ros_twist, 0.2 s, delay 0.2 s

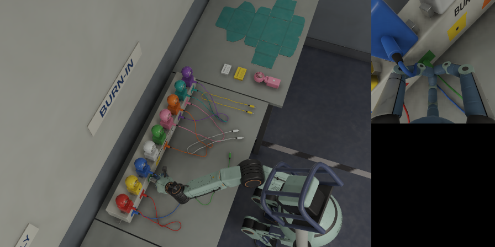R 691 196 39, 73 -26 -63, -68 -29 -67, 1, tips 0 -6 130, 8 4 134, -9 4 133. Base. Camera 211 709 1868, 22 -42 -88, -92 -40 -4

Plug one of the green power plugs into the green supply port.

twist: {linear: {x: 0.000, y: 0.000, z: 0.000}, angular: {x: 0.00, y: 0.00, z: 0.00}}
gripper: {position: 0.022}
thumb: {thumb_x: 0.000, thumb_y: -0.033, thumb_z: 0.008}
index: {index_x: 0.044, index_y: 0.026, index_z: 0.016}
middle: {middle_x: -0.043, middle_y: 0.024, middle_z: 0.015}
cmd_vel: {linear: {x: 0.000, y: 0.000}, angular: {z: 0.00}}
